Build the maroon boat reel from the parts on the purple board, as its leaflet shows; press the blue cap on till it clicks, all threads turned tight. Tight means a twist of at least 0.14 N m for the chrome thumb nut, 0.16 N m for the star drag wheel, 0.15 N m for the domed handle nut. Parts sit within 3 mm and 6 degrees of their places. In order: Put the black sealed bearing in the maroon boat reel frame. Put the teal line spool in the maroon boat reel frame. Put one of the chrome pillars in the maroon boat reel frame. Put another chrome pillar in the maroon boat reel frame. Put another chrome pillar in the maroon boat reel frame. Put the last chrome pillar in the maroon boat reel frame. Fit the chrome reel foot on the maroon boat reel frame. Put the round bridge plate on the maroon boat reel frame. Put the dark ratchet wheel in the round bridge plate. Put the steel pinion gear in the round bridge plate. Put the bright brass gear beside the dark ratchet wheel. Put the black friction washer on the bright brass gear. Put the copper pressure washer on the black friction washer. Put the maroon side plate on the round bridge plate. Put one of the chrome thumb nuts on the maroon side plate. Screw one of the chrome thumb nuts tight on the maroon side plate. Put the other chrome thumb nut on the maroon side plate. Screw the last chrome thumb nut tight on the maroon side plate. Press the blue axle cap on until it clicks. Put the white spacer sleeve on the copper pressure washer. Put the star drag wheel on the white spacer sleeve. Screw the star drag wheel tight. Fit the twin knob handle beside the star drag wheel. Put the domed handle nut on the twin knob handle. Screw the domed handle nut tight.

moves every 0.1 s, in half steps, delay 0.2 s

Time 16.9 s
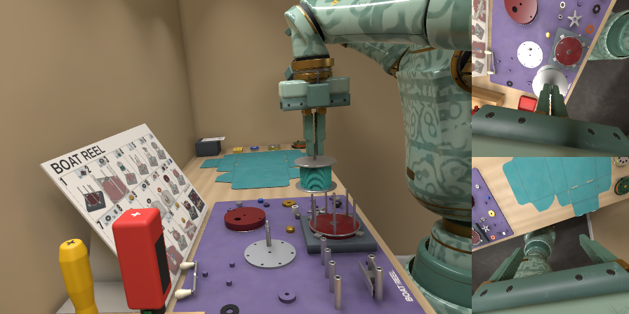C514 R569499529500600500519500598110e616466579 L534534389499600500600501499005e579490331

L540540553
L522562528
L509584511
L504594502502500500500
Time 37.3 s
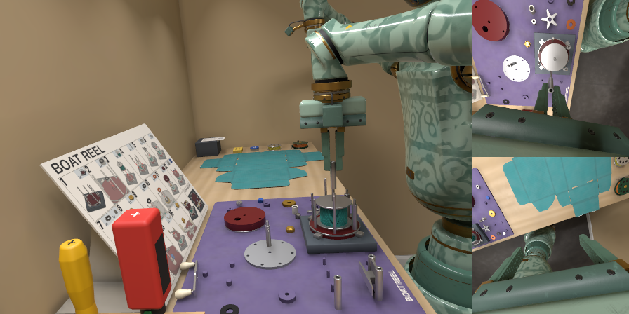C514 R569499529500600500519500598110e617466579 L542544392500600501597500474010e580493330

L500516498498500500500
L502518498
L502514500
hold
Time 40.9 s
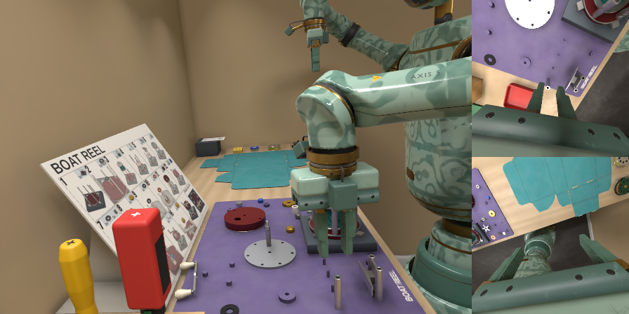C514 R569499529500600500519500598110e617466579 L531566354501600500600499507025e595502322

hold
L500500500
L500502500
L502518500
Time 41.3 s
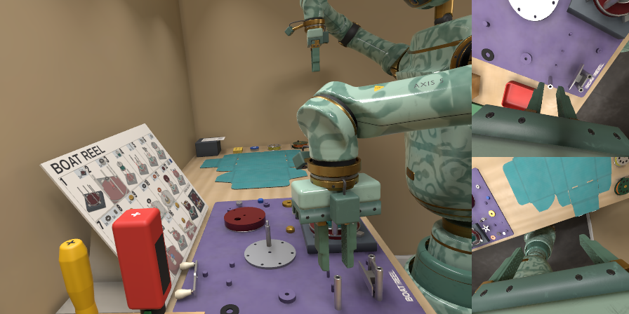C514 R569499529500600500519500598110e617466579 L531569352500600500600500508025e596503322

L502534500
L502536500
L502528500
L502514500
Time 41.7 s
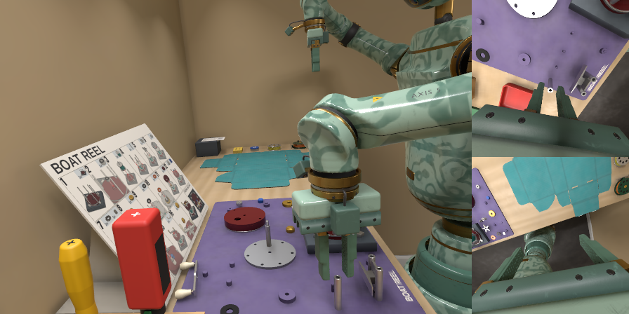C514 R569499529500600500519500598110e617466579 L531574352500600500600500508025e595503322

L500502502502500500475
hold
hold
hold
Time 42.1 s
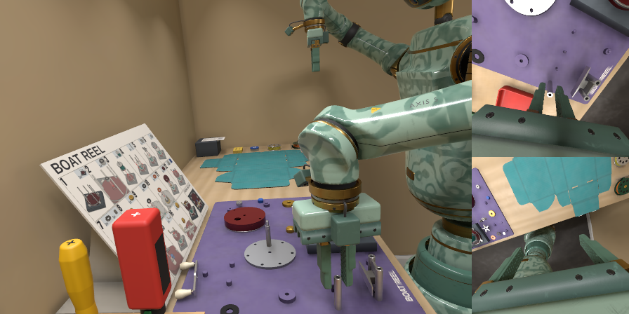C514 R569499529500600500519500598110e617466579 L531576352500600500600500508010e594504323

L502494500
L502470500
L502444502
L503424514
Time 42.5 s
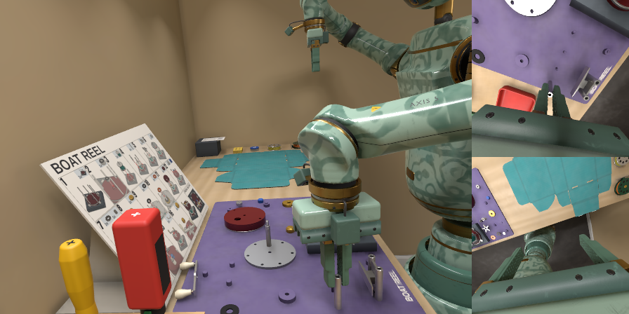C514 R569499529500600500519500598110e617466579 L531574352500600500600500508010e595503322

L506416531
L512416553
L518420574
L521430594e459472515
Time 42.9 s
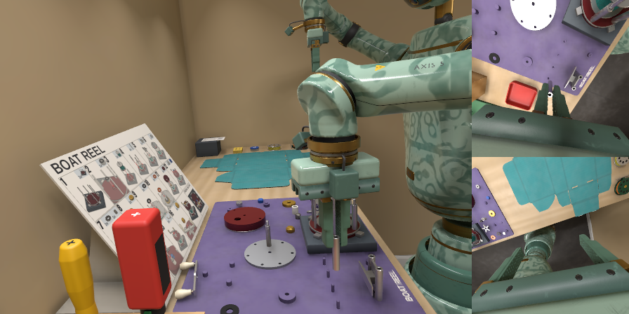C514 R569499529500600500519500598110e617466579 L532559356499600500600501508010e596502322

L524440610e446464524
L527452618e435462531
L529462623500500498500e429462541
L527472624e426460553
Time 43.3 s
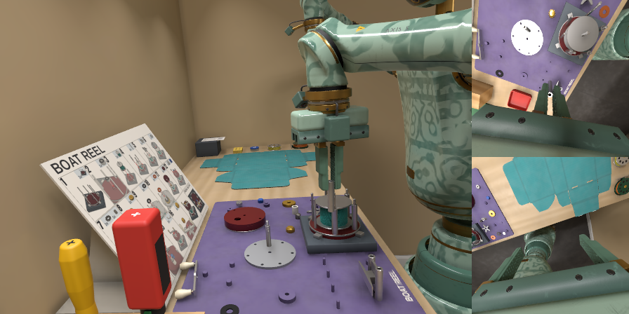C514 R569499529500600500519500598110e617466579 L537544380499600500600501508010e585495327

L529482625e423456564
L529496617
L524506604
L516518573
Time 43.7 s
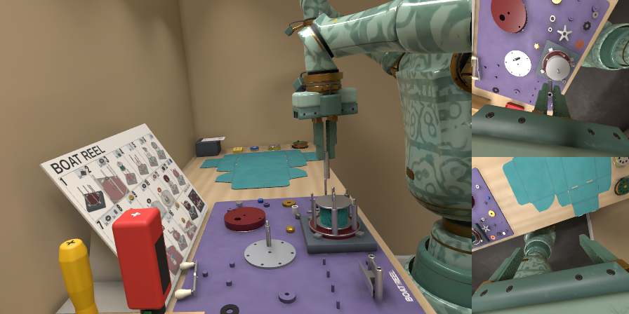C514 R569499529500600500519500598110e617466579 L542540406500600499600500508010e570486339

L511522541
L507516517
hold
hold
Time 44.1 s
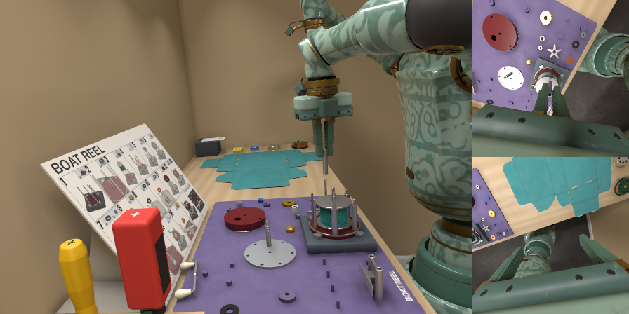C514 R569499529500600500519500598110e617466579 L544544416500600500600500508010e563486346

hold
L500508502
L498516502500498502500
L498518500
L500514500
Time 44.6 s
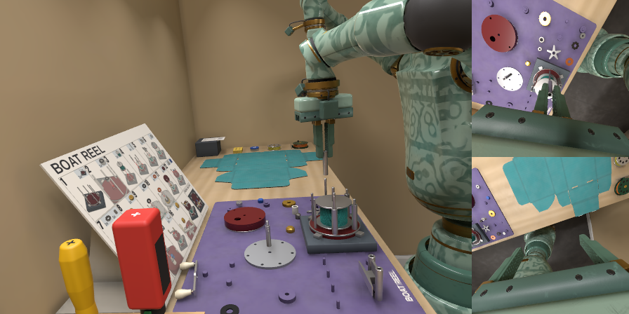C514 R569499529500600500519500598110e617466579 L544545416500600500600500508010e562487347

hold
L500502500
hold
hold
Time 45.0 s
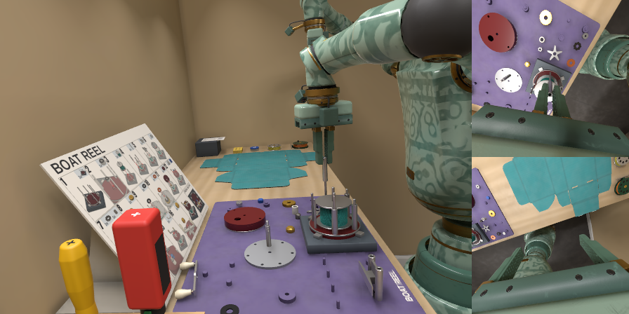C514 R569499529500600500519500598110e617466579 L544548416499600500600501509010e562488347

L502520500
L502542500
L500556500
L500560500
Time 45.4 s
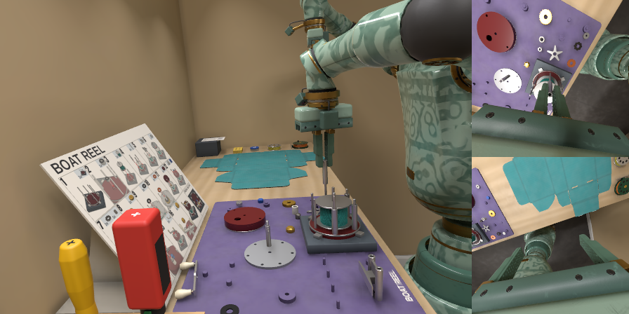C514 R569499529500600500519500598110e617466579 L544552416499600500600501509010e561490347

L500558502
L500552502
L500540502
L500526502
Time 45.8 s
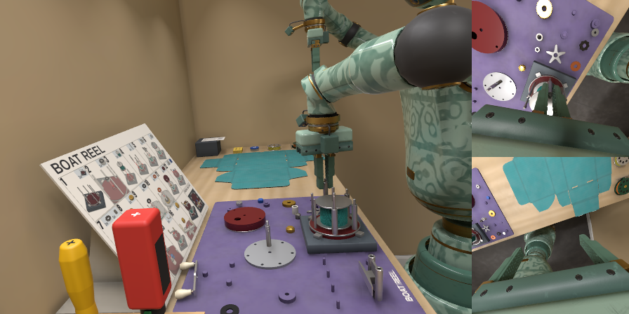C514 R569499529500600500519500598110e617466579 L544563416500600500600500509010e560495347

L500510502
L500502502500500500510
L500500502500500500508
hold
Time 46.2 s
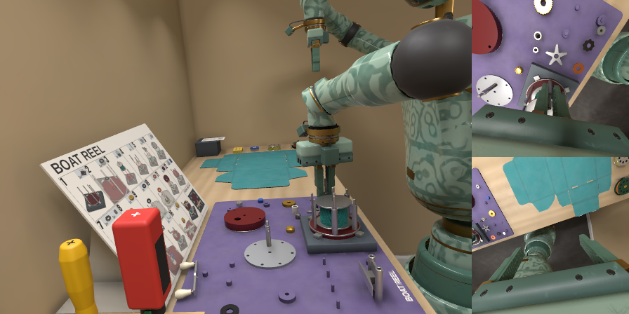C514 R569499529500600500519500598110e617466579 L544568416499600500600501509010e560499348

hold
L502494498
L502468498
L502442500
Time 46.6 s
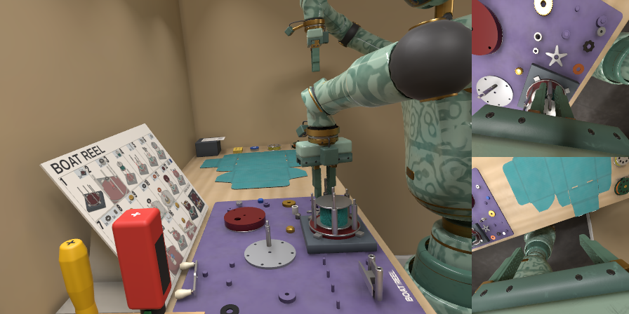C514 R569499529500600500519500598110e617466579 L544568416499600500600501509018e560499348

L502428500
L500430494500496500540
L502448470500480500540
L505468440500460498537
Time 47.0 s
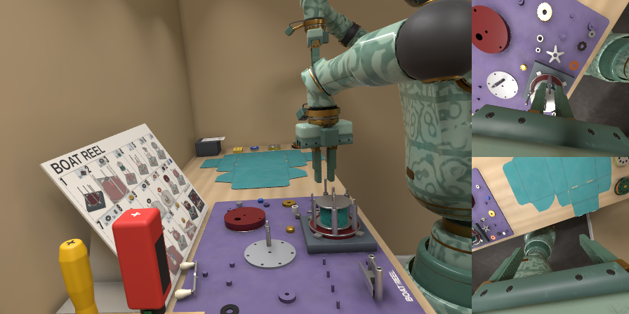C514 R569499529500600500519500598110e617466579 L544556416499600500600501509018e561494347

L507484402500434498500
L507494376500416500500
L508504366500410500500
L508514366498408498500
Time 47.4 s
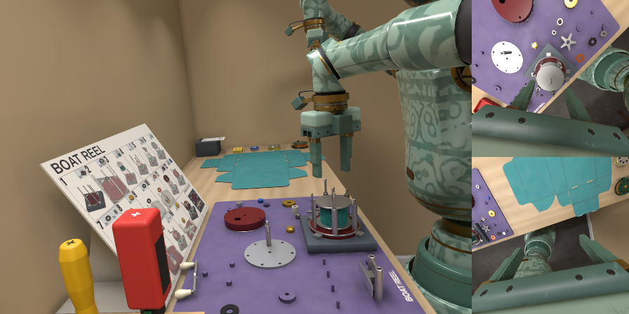C514 R569499529500600500519500598110e617466579 L545550401499600501590500544059e571491337

L508528370498410498500
L507542376498414498500
L508556392498426500500
L506564416498444500500
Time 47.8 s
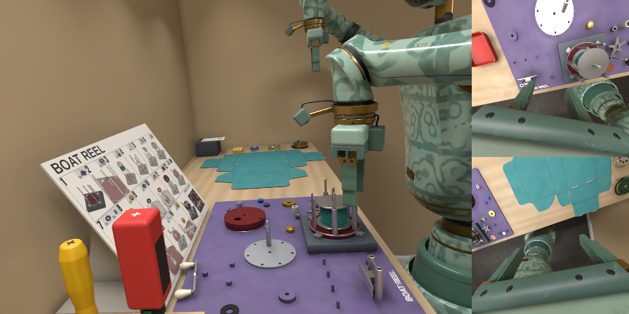C514 R569499529500600500519500598110e617466579 L547554374500600501544499590059e595500323

L504558448498466500500
L502546476498484500500e512510501
L501526492e504510500
hold
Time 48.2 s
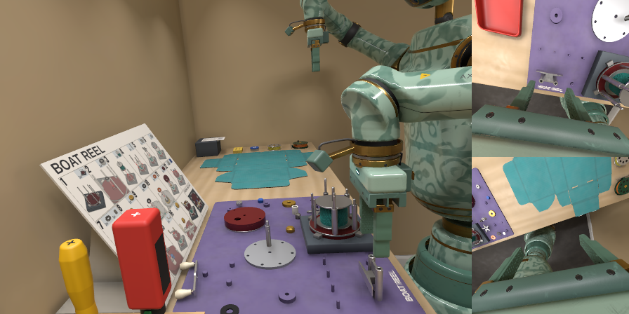C514 R569499529500600500519500598110e617466579 L548567358500600501510499600059e608506319

hold
hold
L500518500
L502536500
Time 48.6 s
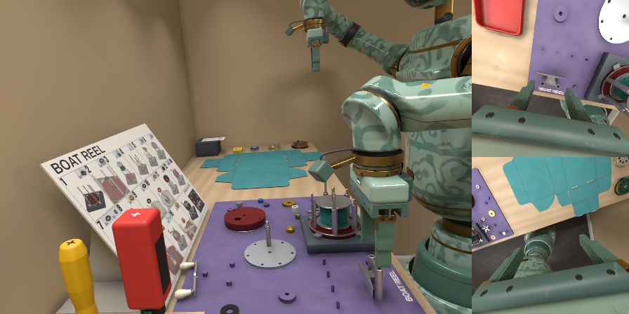C514 R569499529500600500519500598110e617466579 L548568358500600500509500600059e608507319

L502536500
L500524500
L500512500
L502504500500498500476
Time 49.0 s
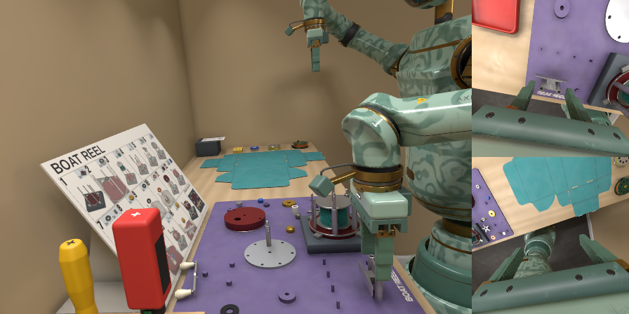C514 R569499529500600500519500598110e617466579 L548575358500600500510500600059e607506319

hold
hold
hold
L500492500
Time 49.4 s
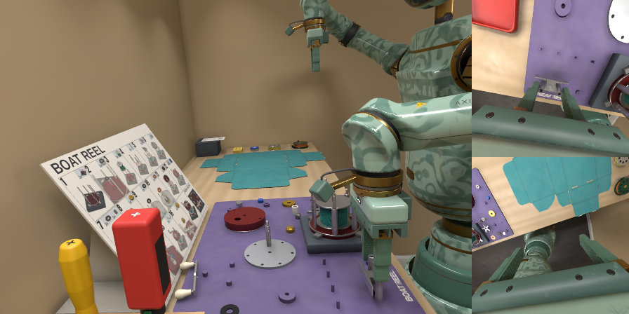C514 R569499529500600500519500598110e617466579 L548576358500600500509500600044e607506319

L500466500
L500436504
L497412516
L491400533
L483398559
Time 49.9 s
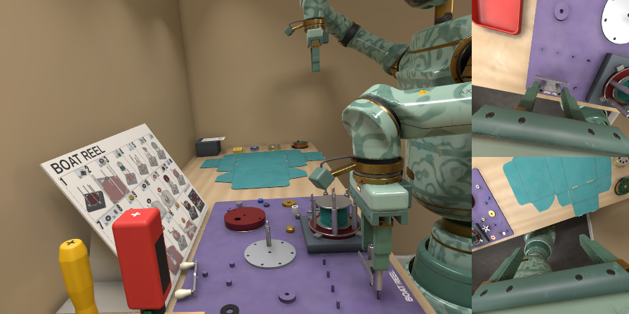C514 R569499529500600500519500598110e617466579 L548569358500600500509500600044e608506319

L478404581
L474420600
Re500500500 L469436614e396436548
L467460620
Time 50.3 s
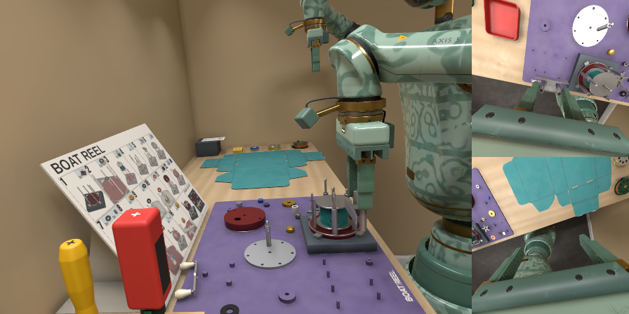C514 R569499529500600500519500598110e617466579 L544546372500600500509500600044e592498323

L469482618
L474514600
L480536577
L489546545
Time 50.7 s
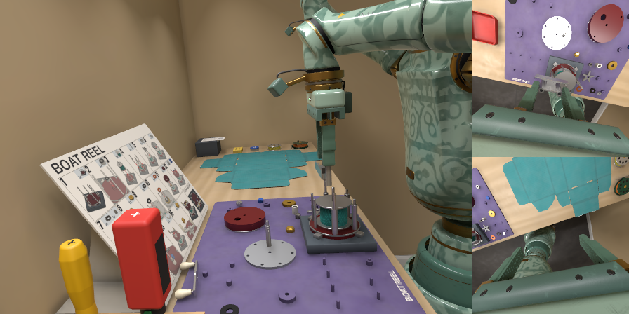C514 R569499529500600500519500598110e617466579 L537540397500600499509501600044e572487337

L496542522
L500526506
hold
hold
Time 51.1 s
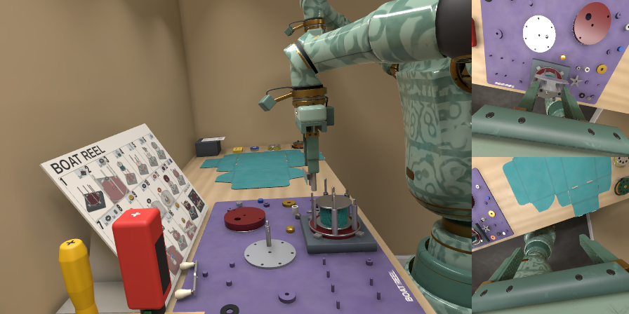C514 R569499529500600500519500598110e617466579 L535548405500600500509500600044e567489341

hold
L502510500
L504518498
L504520498
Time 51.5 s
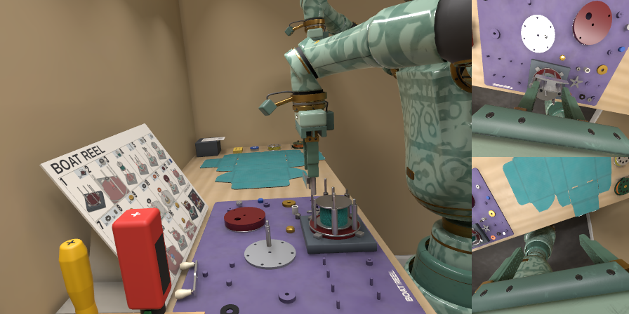C514 R569499529500600500519500598110e617466579 L535549405500600500509500600044e567489341

L500516498
hold
hold
L502498500
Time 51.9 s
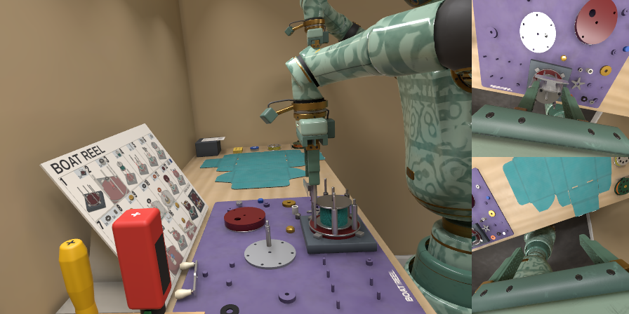C514 R569499529500600500519500598110e617466579 L535553405500600500509500600044e567491341

hold
hold
hold
L500522500
L500544500
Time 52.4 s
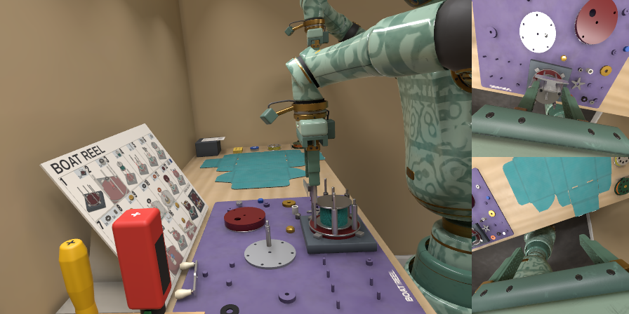C514 R569499529500600500519500598110e617466579 L535553405500600500509500600044e567492341

L500556500
L502554502
L502542500
L502528500
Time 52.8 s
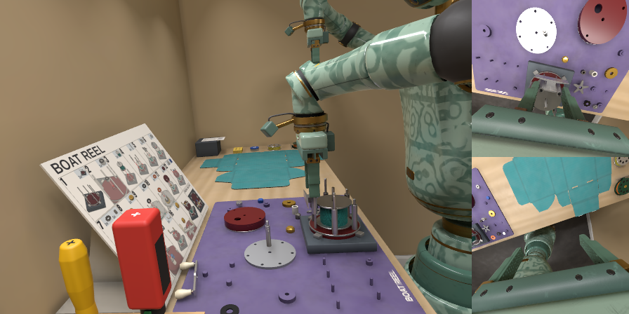C514 R569499529500600500519500598110e617466579 L535561405500600500509500600044e566495341

hold
L502504500500502500510
L502500500500500500508
hold
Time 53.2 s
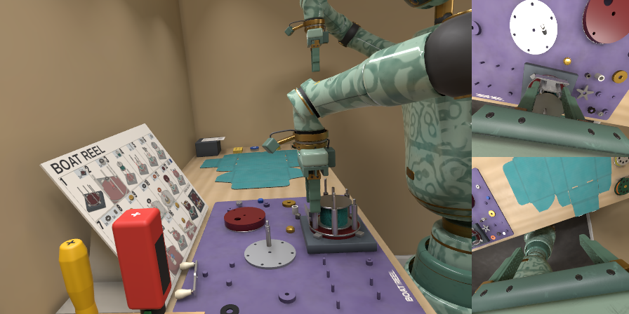C514 R569499529500600500519500598110e617466579 L535568405500600500509500600044e565498341

hold
L500494500
L500472500
L498448500
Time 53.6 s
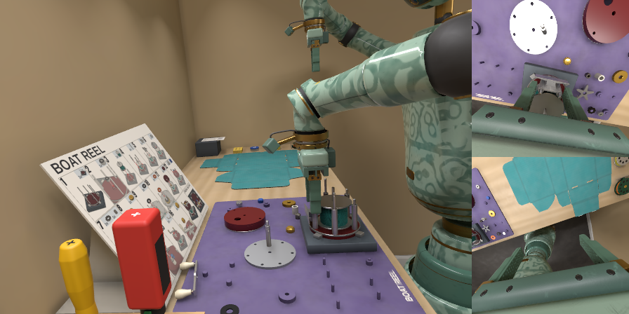C514 R569499529500600500519500598110e617466579 L535568405500600500509500600052e565498341

L492444497
L478456494500500500472
L445480486
L415502478
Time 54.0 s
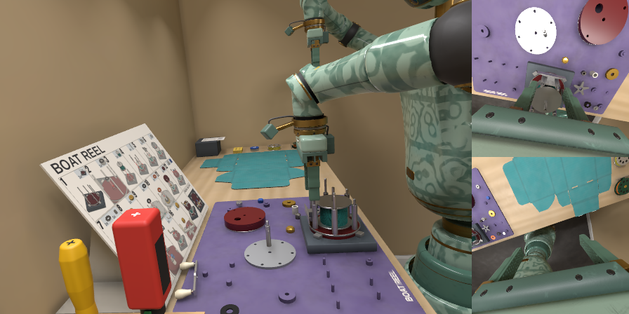C514 R569499529500600500519500598110e617466579 L534558404500600500509500600052e566494341

L404524475
L407538477
L435542483
L465536489
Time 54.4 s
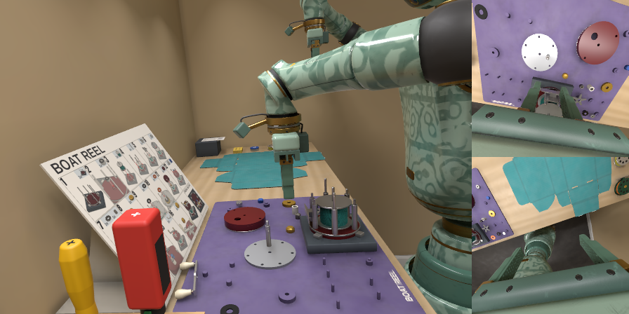C514 R569499529500600500519500598110e617466579 L516560400501600500509500600024e561497346

L486520495
hold
hold
L500520500
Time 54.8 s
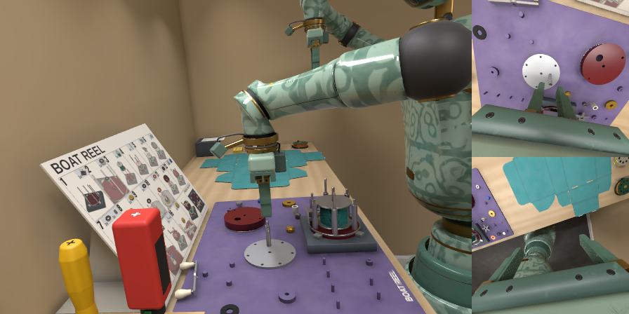C514 R569499529500600500519500598110e617466579 L510566398501600500509500600024e559499348

L500544498e498514502
L500556498e496518506
L500554500
L502544500
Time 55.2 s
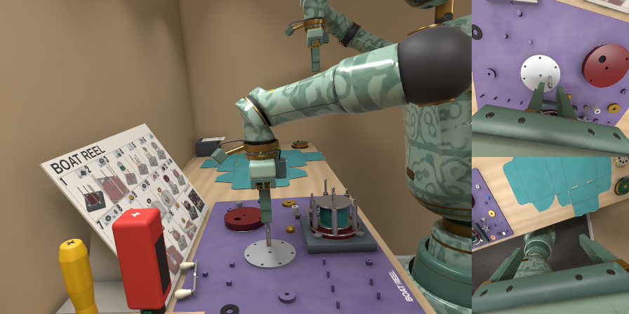C514 R569499529500600500519500598110e617466579 L509571398500600500509500600024e559501348

L502532500
L500514500
L500504500500500502476
hold
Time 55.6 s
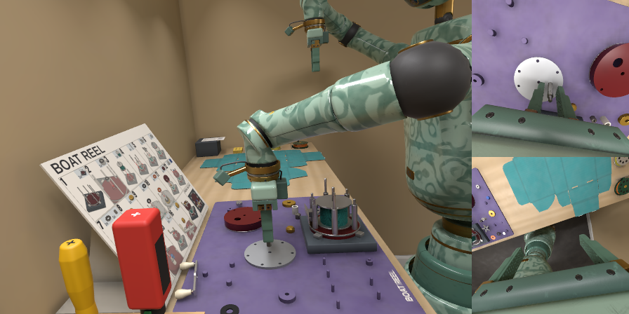C514 R569499529500600500519500598110e617466579 L509581398500600500509500600024e558505350

hold
hold
L502494500
L502464500500502500500
L504430500500506500500
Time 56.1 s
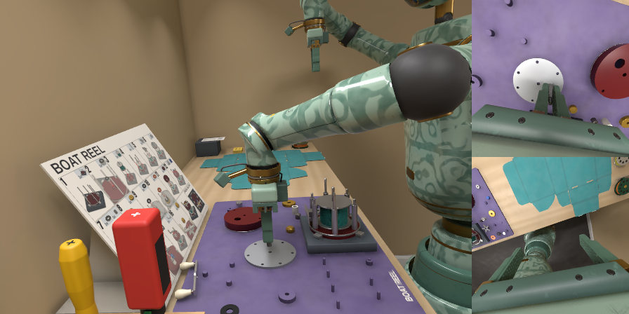C514 R569499529500600500519500598110e617466579 L509581398500600500509500600009e558505349

L518398501500518500500
L534382503500534500500
L556384504498558500500
L573398510498578498500
